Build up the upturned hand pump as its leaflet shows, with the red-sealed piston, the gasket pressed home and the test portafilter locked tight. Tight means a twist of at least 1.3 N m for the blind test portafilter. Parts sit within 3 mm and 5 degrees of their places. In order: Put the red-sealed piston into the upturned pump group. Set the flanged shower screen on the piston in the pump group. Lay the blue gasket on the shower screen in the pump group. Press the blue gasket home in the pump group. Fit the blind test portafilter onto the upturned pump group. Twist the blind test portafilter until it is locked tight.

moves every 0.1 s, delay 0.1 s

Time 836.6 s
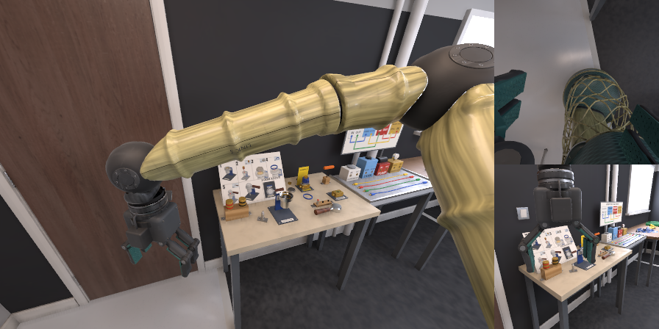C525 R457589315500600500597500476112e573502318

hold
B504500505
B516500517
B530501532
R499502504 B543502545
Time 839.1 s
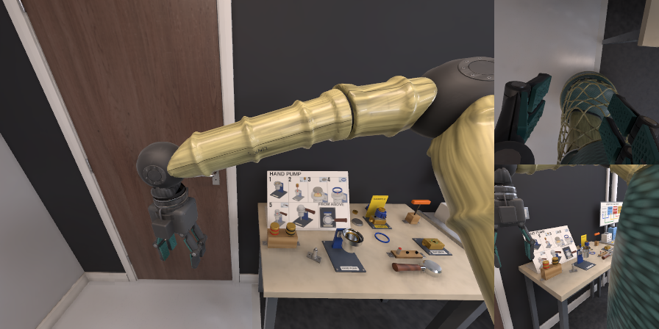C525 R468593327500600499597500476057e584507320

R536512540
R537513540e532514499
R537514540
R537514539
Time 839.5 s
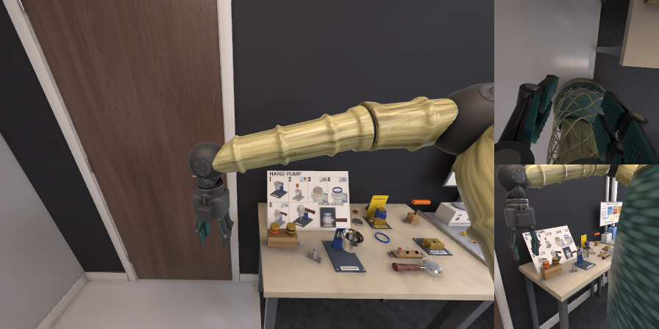C525 R486600346500600499597500476054e599515320

R537514540
R537514540
R536515539
R536515540
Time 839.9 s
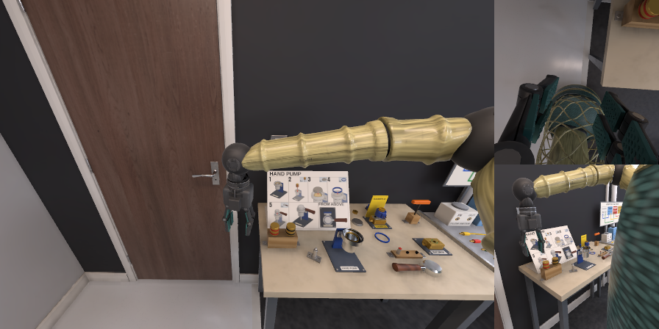C525 R502606363500600499597500476054e610523320

R536516539
R536517540
R535518539
R535519539
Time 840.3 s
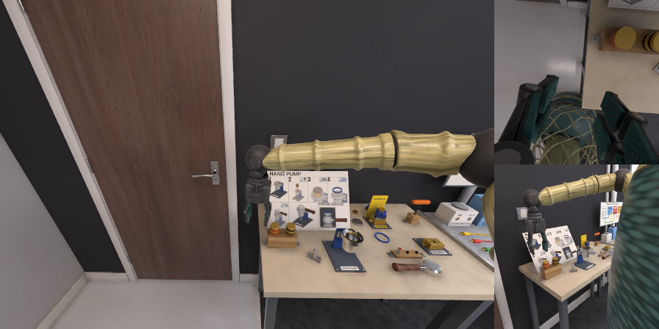C525 R516613378500600499597500476054e618532320

R534521537
R533523536
R531525533
R521524524
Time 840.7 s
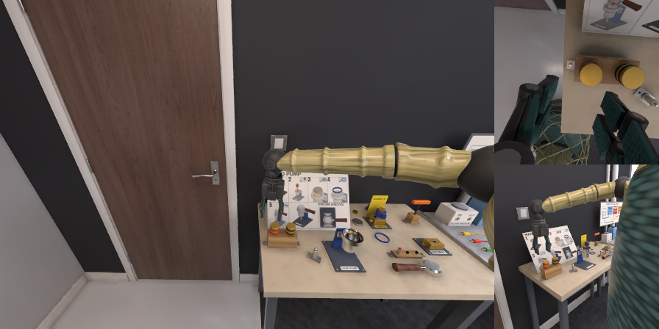C525 R531623394500600499597500476054e623540321

R511521514
R504512506
hold
hold
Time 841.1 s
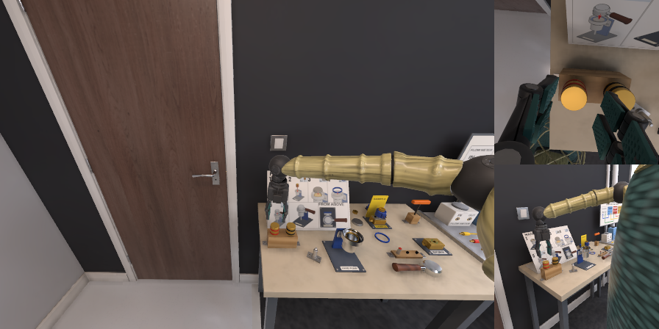C525 R534628397500600499597500476054e623544322

R499499499501500500500
hold
R499501499
R498506494
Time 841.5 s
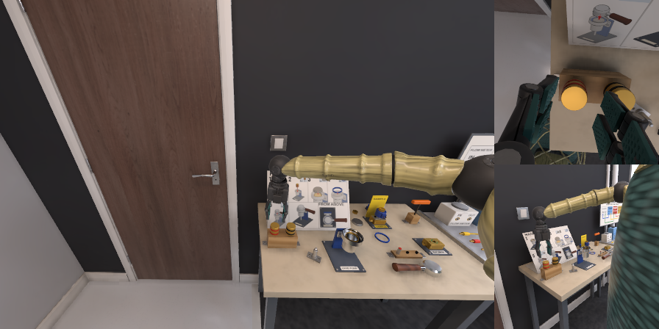C525 R534628397500600500597500476054e624544322

R497514490
R498522492
R499527498
R499524500
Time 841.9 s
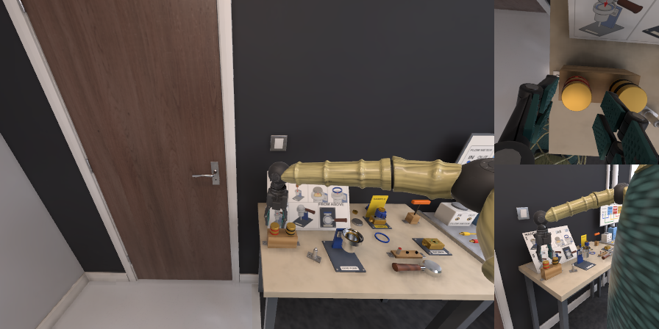C525 R533639394500600500597500476054e624547323

R500516500
R499507499
R499502499
hold
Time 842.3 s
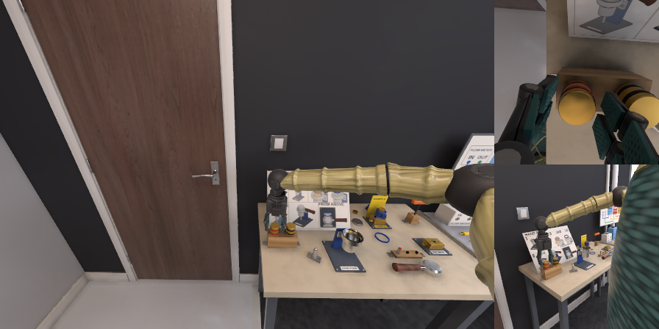C525 R533642394500600500597500476054e624549324

R500500500500500500460
R500500500500500500460
R500499500500500500460
R500500500500500500490
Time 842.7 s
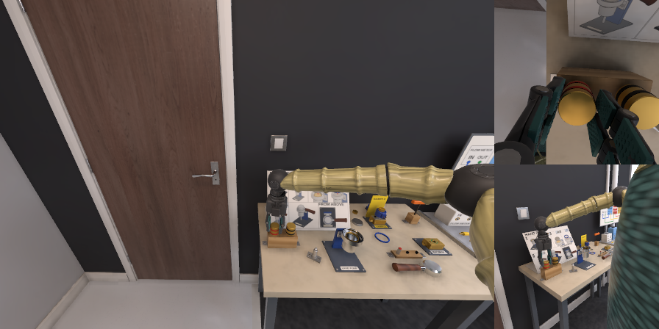C525 R533642394500600500597500476040e624550324

R500500500500500500490
R500500500500500500490
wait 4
R500488500
R500476500
R499466500
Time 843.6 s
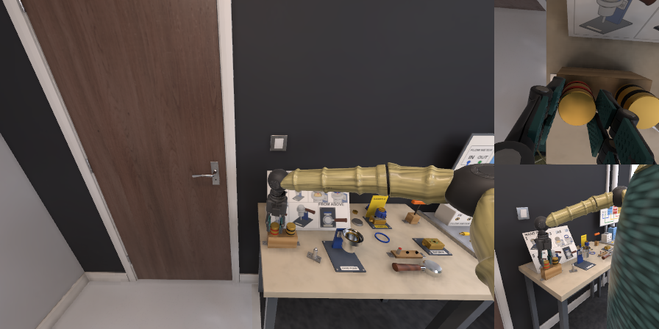C525 R533639394500600500597500476040e624547322

R499461499
R500456500500501500500
R503451499500502500500
R516454495500504500500
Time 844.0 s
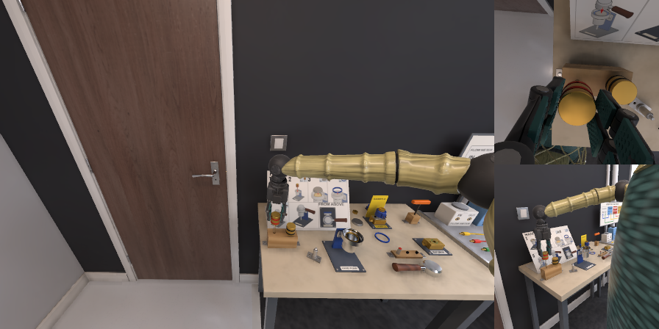C525 R533621394500600500597500475040e625538319

R530459491500507500500
R540467488500509500500
R546473487500509500500
R549478486499509500500
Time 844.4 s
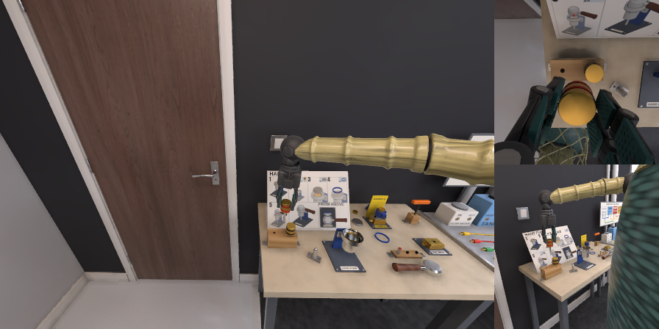C525 R547605390500600501594501465040e636532307

R550481485499509500500
R551485485499510499500
R553488485500510499500
R553492485500509500500
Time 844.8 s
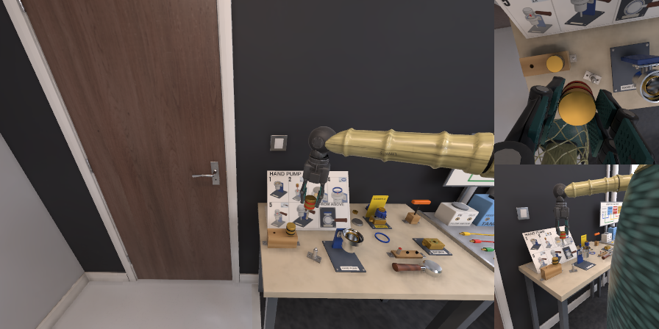C525 R571597383500600501587501451040e650531291

R554495485500509500500
R553502485499509499500
R552509485499509499500
R545519487500509500500
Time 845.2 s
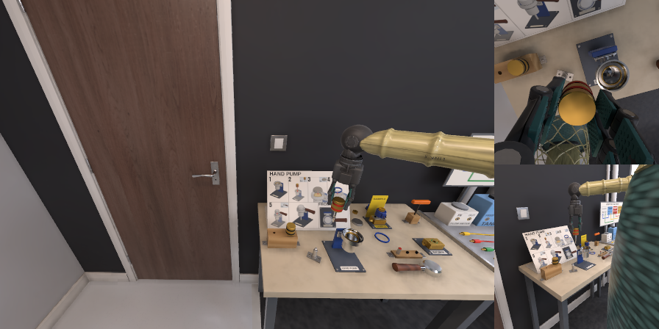C525 R591597377500600500581500441040e661534276

R537528489500509500500
R523530493499507499500
R510524497499505499500
R501512500
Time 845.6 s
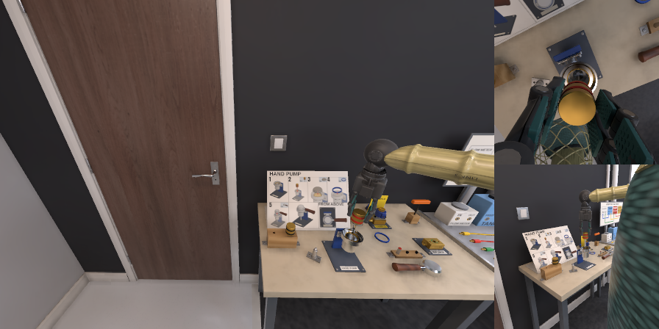C525 R605609373500600500573500432040e667540270

R498503499
R499499499
hold
hold
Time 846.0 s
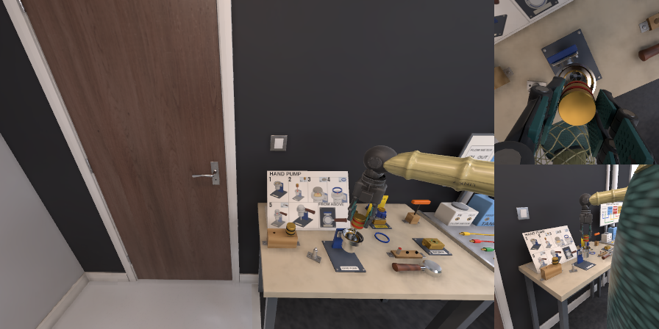C525 R605611373500600500572500431040e667541271

hold
R498498500
hold
hold
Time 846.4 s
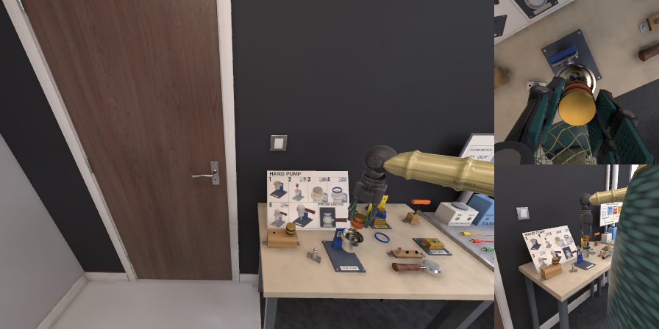C525 R605611373500600500572500431040e667541271

R499499500
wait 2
R498507500
R497516500
R498520500
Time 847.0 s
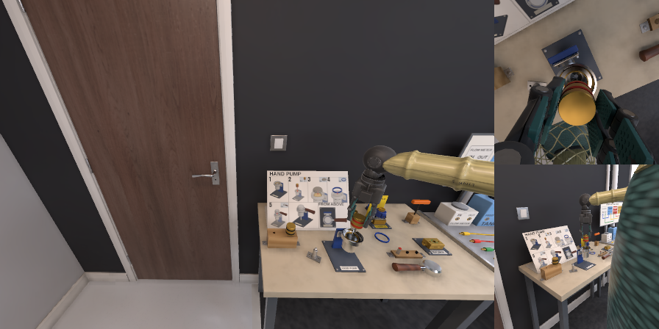C525 R605613373500600500572500431040e667542272

R499519500
R499516499
R499514499
R499513500
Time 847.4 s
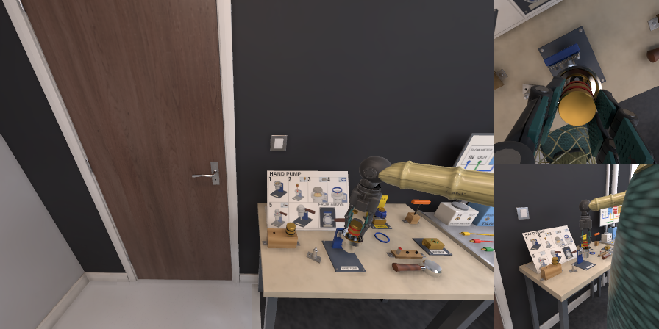C525 R605621373500600500572500431040e667544273

R499514500
R499513500
R499511499
R499507499
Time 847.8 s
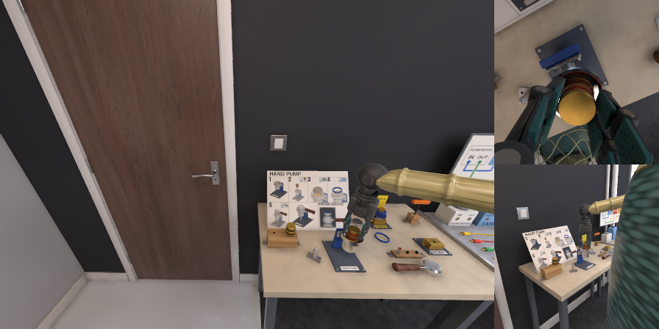C525 R604628373500600500572500431040e668546274

R499503500501500500510
hold
hold
hold
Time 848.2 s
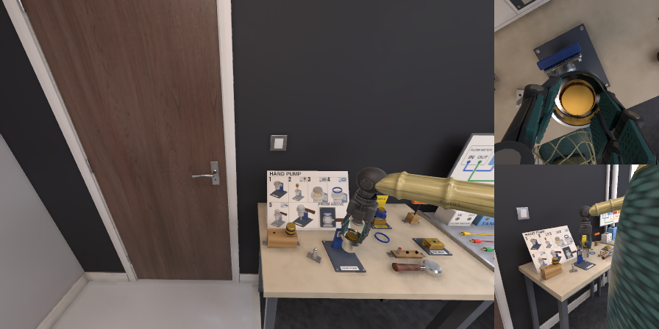C525 R604629373500600501572500431050e668547274

R500500500
hold
hold
hold
R501488501500501500500e500499499
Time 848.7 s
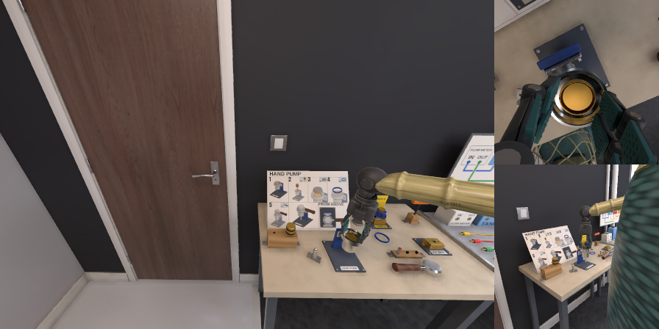C525 R604629373500600501572500431050e668547274

R504475505500503500500e499495498
R512466515500505500500
R521465526499507500514
R528470535499508500500
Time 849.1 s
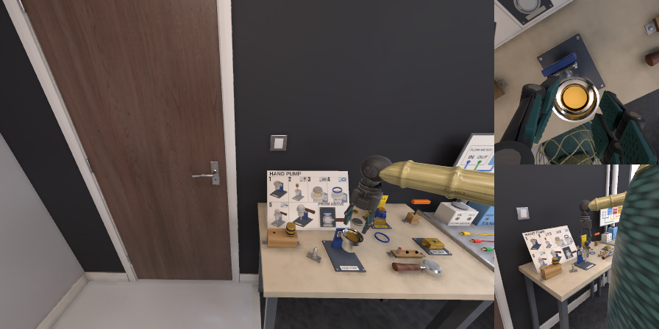C525 R612615381500600500566500425063e666543274

R532476539500508500500
R534483541501508500500
R534488542501508499500
R535496543500508499500
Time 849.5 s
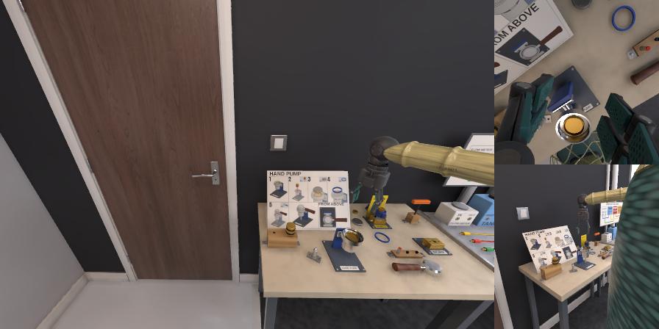C525 R626608399499600500557500418064e661541283

R535504542500508499500
R535514541501508499500
R533523539501508499500
R528533534501508499500
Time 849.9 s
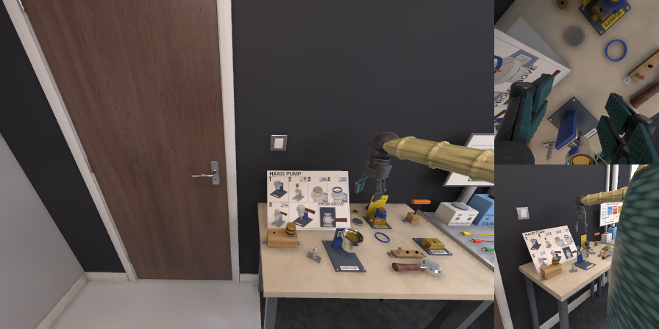C525 R641614416499600499546500411064e654546296

R523541530501508499500
R519548523501508499500
R514552517501508499500
R509555511501508499500
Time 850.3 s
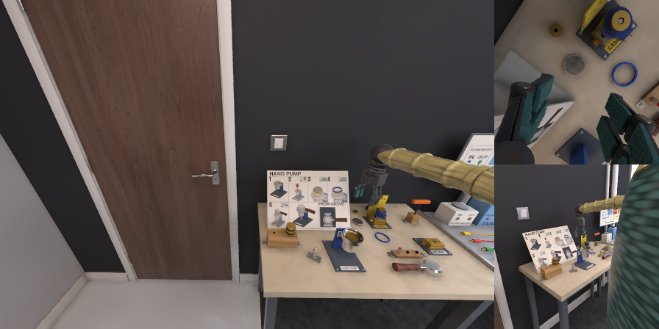C525 R649635426499600499535500406064e648558306

R505553507501507499500
R502543503501506499500
R500531501501504499500
R500516500
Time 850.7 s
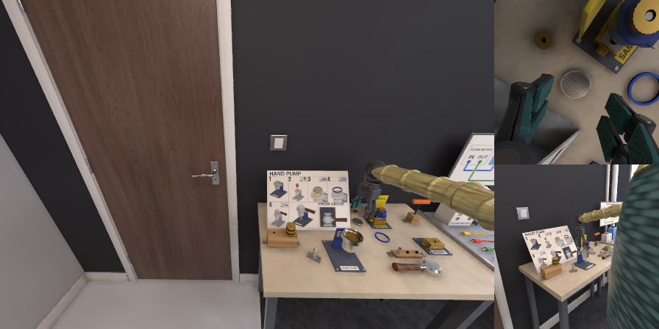C525 R650650427499600500528500404064e647567309

hold
hold
hold
R500508501
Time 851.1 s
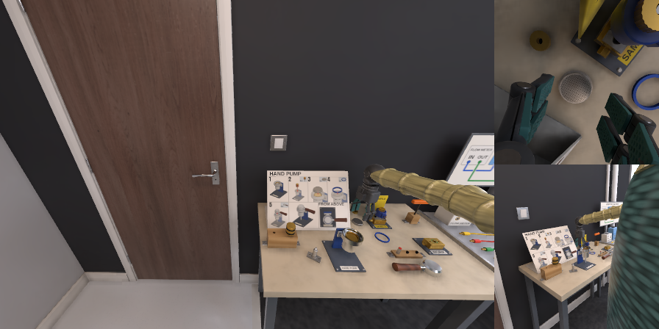C525 R650652427500600501528501404064e647568309

R500517502
R500524502
R500524501
R500518500
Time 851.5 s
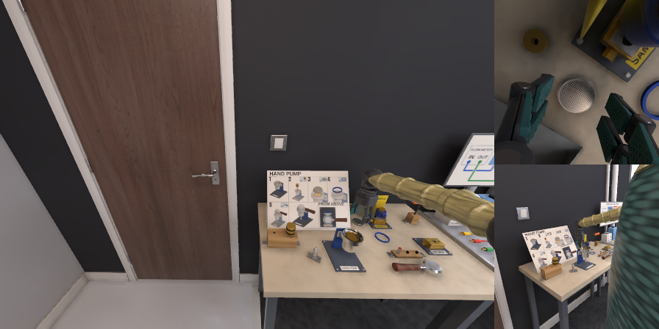C525 R650661428500600500528500404064e645573311

R500512499
R499506500
R499502500
hold
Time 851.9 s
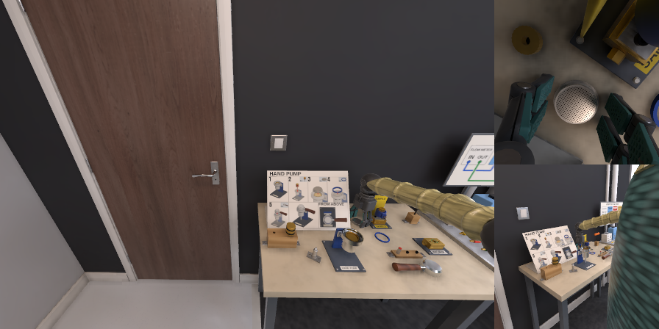C525 R650664428500600500528500404064e645575312

R500500500500501500480
hold
hold
hold
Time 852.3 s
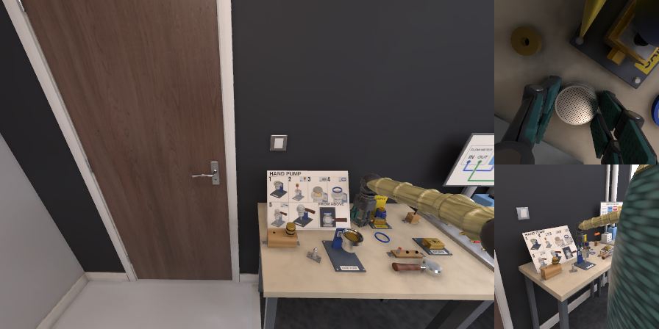C525 R650665428500600500527500404048e645575312

hold
R499499499500499500494
hold
hold
hold
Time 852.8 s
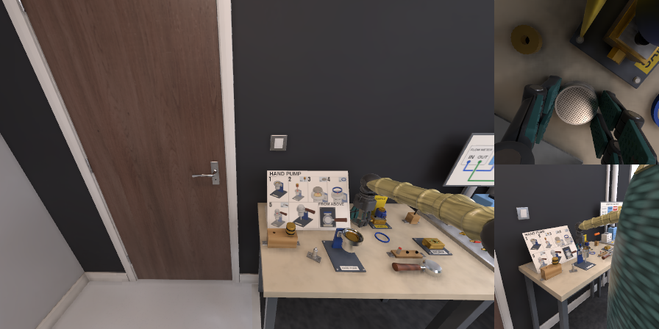C525 R650665428500600500528500404048e645575312

hold
R500490500
R500478500
R499462500
R498452498
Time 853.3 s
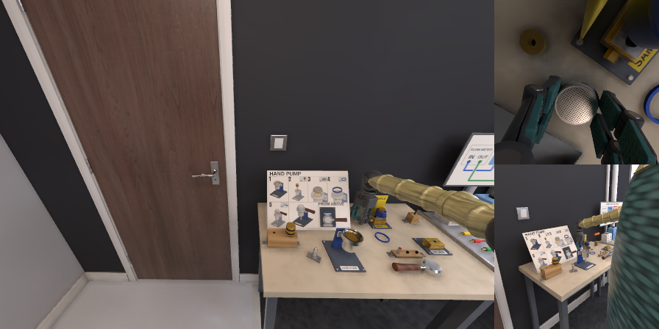C525 R650656428500600501528501404048e646570310

R495446495
R491445490
R486447484
R481451478
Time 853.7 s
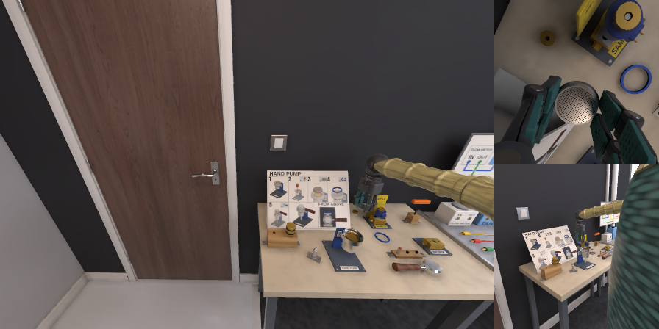C525 R647633424500600501528501404048e650557304

R476457472
R473462468
R469470463
R466477460
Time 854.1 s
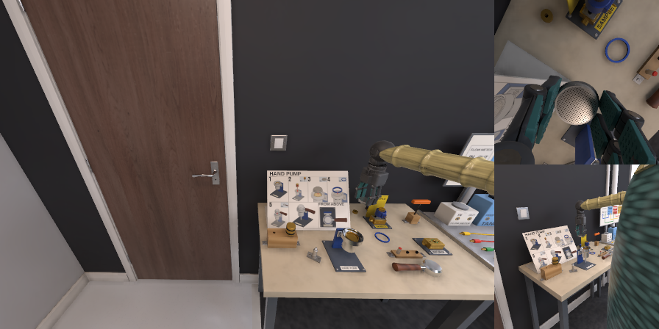C525 R636617410501600501528501404048e656546292

R464484458
R464490457
R463498456
R463504456
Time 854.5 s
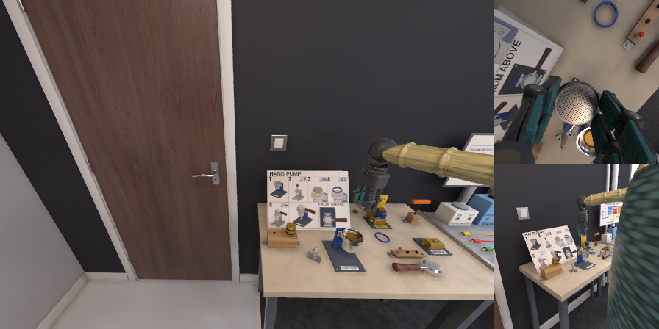C525 R619612390501600501528501404048e662541280

R464513458
R466521461
R474529470
R482533480
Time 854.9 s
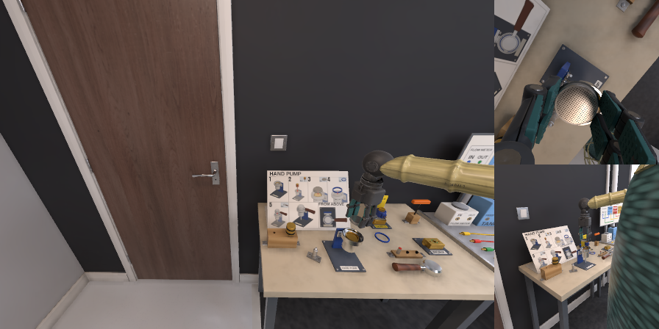C525 R607620376501600501528501404048e666541273

R491529489
R497519496
R499509499
hold
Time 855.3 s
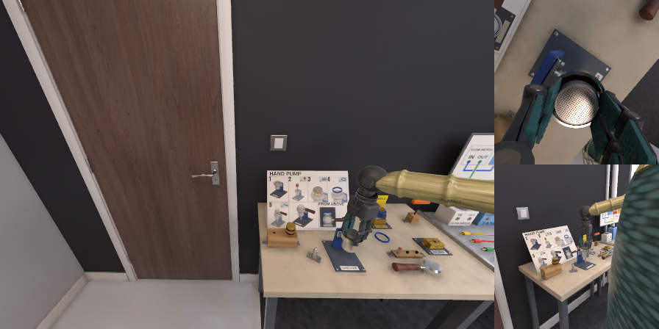C525 R605629373500600500528500404048e667544274

hold
R499499500500500500510
R499499500500500500509
hold
hold
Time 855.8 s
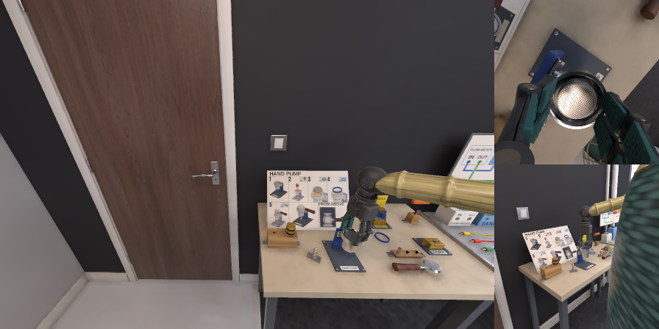C525 R605629373500600500528500404057e667544274

hold
hold
R501489501500499500500
R506480503500497500500
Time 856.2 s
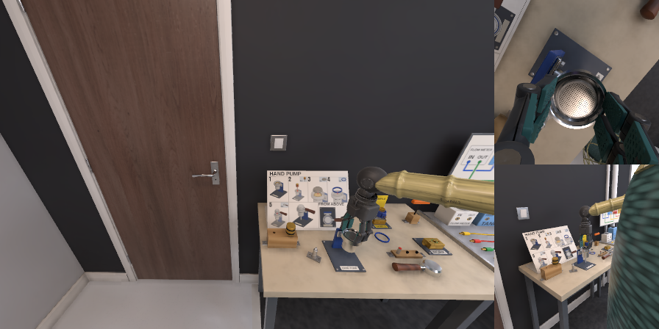C525 R605629373500600500528500404057e667544273

R520482509500493500500
R535493516500489499511
R545504522500487500500
R547511523500487500500
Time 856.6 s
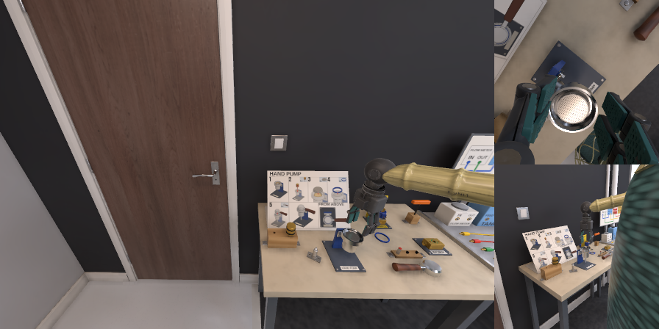C525 R619624380499600500543500410068e668545272

R547515522500486499500
R547517522500486499500
R546520522500486499500
R545522522501486499500
